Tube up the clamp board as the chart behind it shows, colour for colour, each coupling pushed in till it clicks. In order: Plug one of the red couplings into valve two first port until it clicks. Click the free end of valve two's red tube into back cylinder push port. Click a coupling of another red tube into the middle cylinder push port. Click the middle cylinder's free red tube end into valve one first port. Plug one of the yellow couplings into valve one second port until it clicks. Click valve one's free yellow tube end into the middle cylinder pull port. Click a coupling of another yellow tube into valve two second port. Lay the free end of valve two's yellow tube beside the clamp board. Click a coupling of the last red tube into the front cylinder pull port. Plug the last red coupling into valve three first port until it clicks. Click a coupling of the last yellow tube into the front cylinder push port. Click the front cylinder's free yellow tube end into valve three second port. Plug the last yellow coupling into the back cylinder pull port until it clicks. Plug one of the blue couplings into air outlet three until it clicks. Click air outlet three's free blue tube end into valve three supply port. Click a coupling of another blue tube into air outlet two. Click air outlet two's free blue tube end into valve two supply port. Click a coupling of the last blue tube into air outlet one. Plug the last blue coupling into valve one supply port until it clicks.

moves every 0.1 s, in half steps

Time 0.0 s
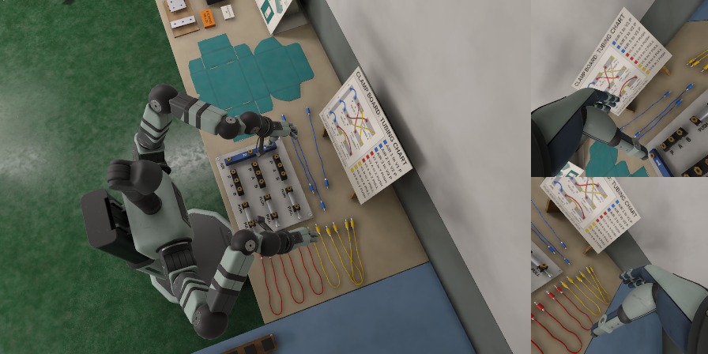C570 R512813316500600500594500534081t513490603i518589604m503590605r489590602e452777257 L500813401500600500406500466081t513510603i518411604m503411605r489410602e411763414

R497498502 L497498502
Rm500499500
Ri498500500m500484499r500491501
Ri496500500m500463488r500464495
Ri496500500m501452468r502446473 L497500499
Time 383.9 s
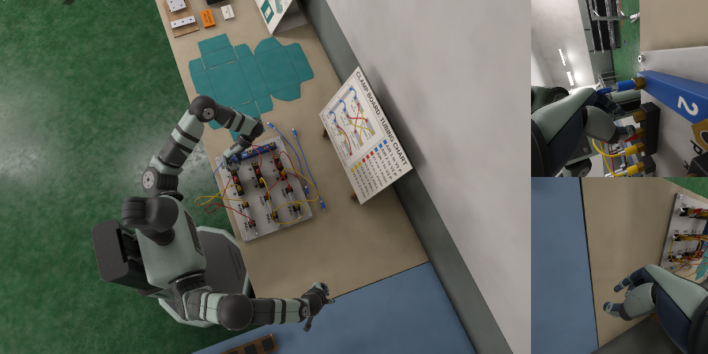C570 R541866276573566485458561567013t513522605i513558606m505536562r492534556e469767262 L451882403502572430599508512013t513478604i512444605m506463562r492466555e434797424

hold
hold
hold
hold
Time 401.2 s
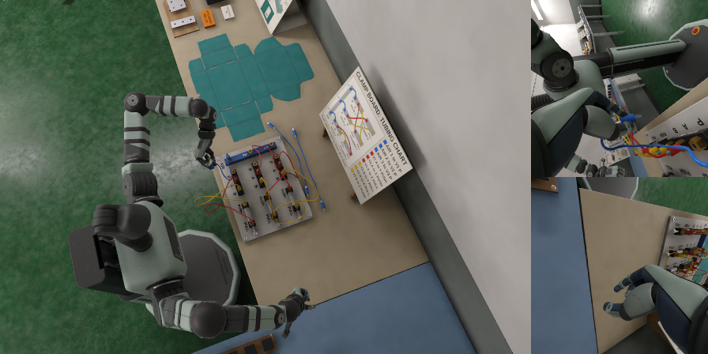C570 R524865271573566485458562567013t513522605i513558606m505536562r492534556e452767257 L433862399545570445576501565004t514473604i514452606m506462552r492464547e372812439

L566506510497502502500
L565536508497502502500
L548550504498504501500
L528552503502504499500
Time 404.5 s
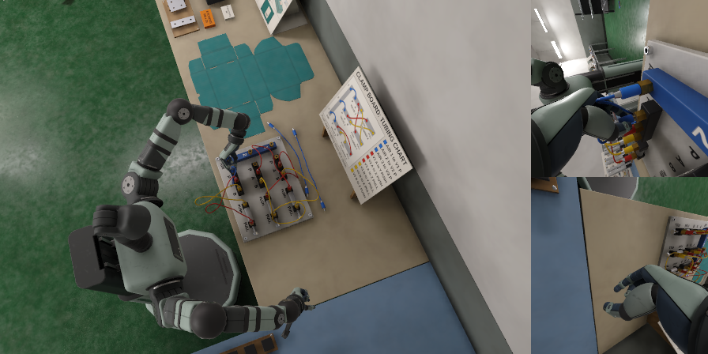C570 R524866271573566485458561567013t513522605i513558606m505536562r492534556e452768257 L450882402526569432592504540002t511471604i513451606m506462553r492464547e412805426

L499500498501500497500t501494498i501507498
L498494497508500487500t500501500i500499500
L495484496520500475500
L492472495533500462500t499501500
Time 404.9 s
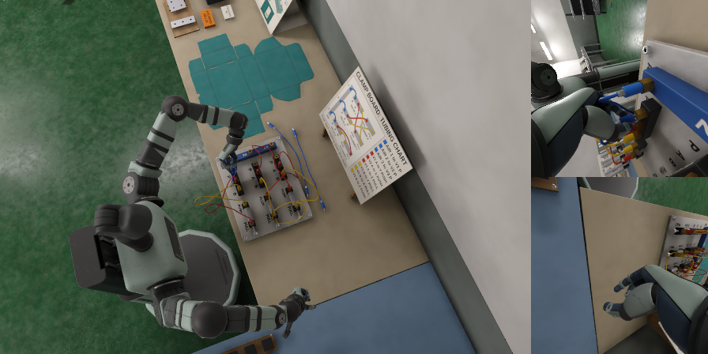C570 R525866271573567485458561567013t513522605i513558606m505536562r492534556e452768257 L450880402533571437592493540005t512473604i513449607m506462553r492464547e405803429

L491462494540500452500i500500499
L494464494542500447500t500503499i500498499
L498474497539500450500t500506500i499492499m500501502r500501502
L502486499529500464500t501506501i499493500m500500503r500501504
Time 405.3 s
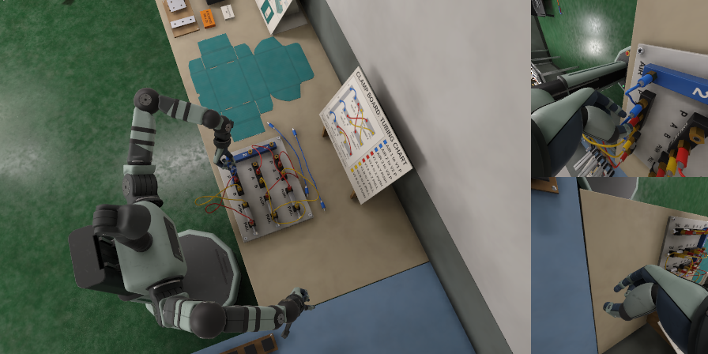C570 R524866271573566485458561567013t513522605i513558606m505536562r492534556e452767257 L450873402560569459580449531008t511475604i513447605m506462554r492464547e382801435

L503492501519500478500m500501506r500500505
L500498500511500491500t501501501i500499500m500500504r500501505
Lt501500500m500499503r500501504
Lm500500502r500501503
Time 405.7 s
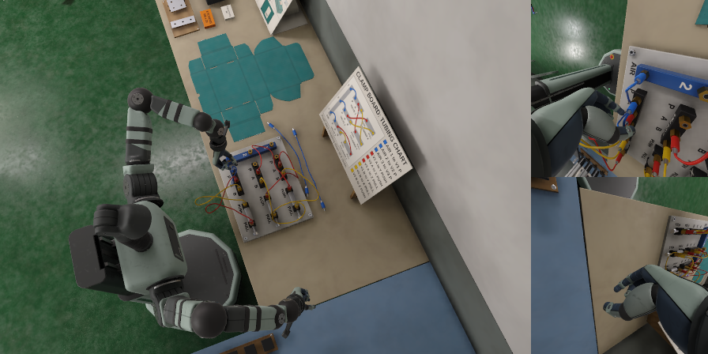C570 R524866271573566485458561567013t513522605i513558606m505536562r492534556e452768257 L451873403567566465575438526014t512479605i512442605m506463559r492466553e378802436

hold
Lm499500502r500500501
L503500501r500500501
L506504501m500500502
L506506501
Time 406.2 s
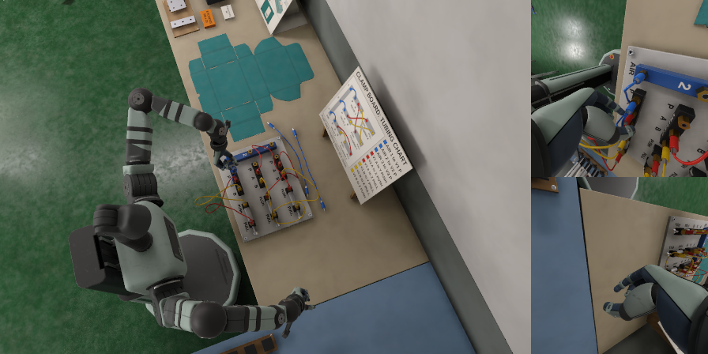C570 R524866271573566485458561567013t513522605i513558606m505536562r492534556e452768257 L451873403566566465575439526014t512479604i513442605m505463561r492466555e379802436

L500508500i500501500
L494510499
L492512498
L492514498
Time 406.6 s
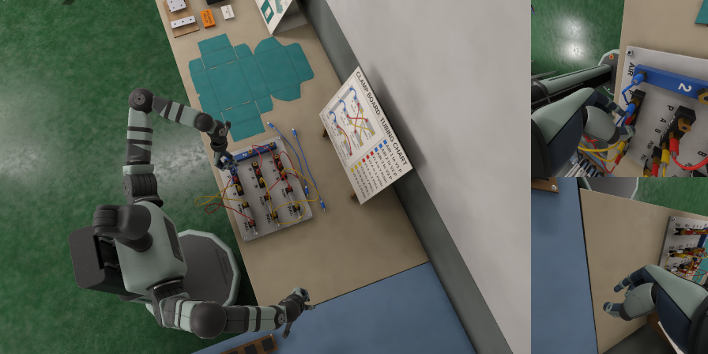C570 R524866271573566485458561567013t513522605i513558606m505536562r492534556e452767257 L451875403566566465575439526012t512479604i513446605m506463562r492466555e379802436

L493516497i500496501
L494516499i499493502
L497516499i499489502
L498516501i499486503
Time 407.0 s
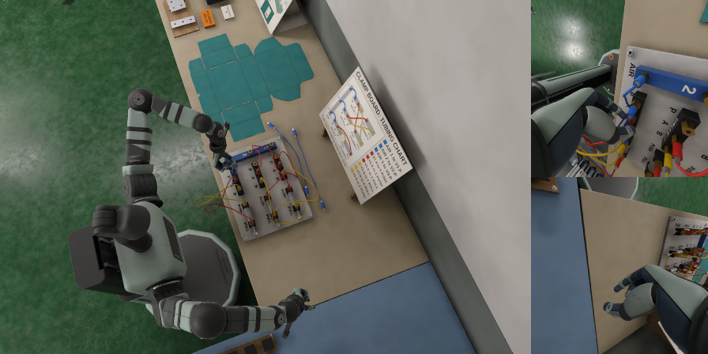C570 R524866270573566485458561567013t513522605i513558606m505536562r492534556e453768257 L450876402567566465574438526008t512479605i514454603m506463562r492466555e378803436

L498516501i498482504
L498518501i498480504
L499520503t500499500i498477505
L499522503i498474505
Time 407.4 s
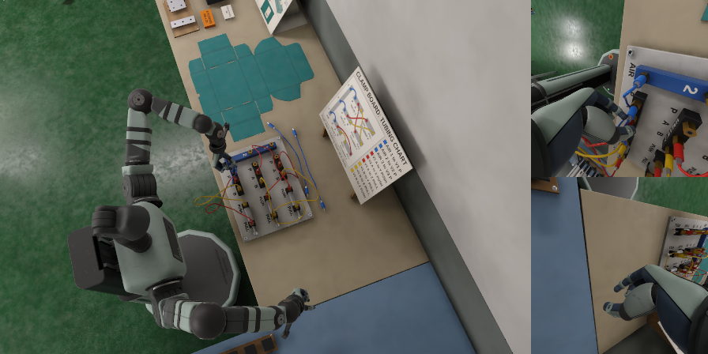C570 R524866270573566486458561567013t513522605i513558606m505536562r492534556e453768257 L450877402567565465574438525008t513479605i514455601m506463562r492466555e378804436

L499522503i497471505
L501524504i497468505
L502526503i497465504
Lt500498500i497462504
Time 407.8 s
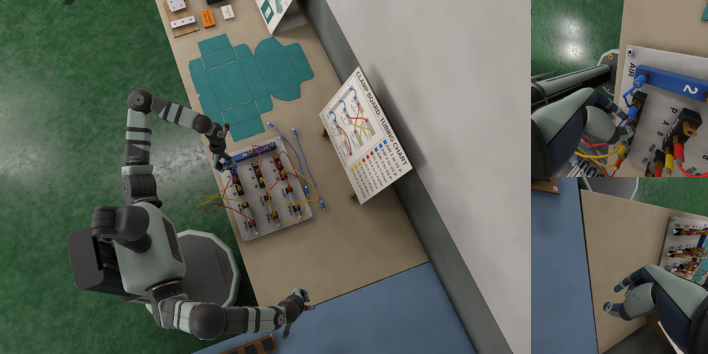C570 R524866270573566486458561567013t513522605i513558606m505536562r492534556e453768257 L450877402567565465574438525007t513479605i514456601m506463562r492466555e378804436

L501526504i497459503
Li497457502
Li497456501
Li498459500
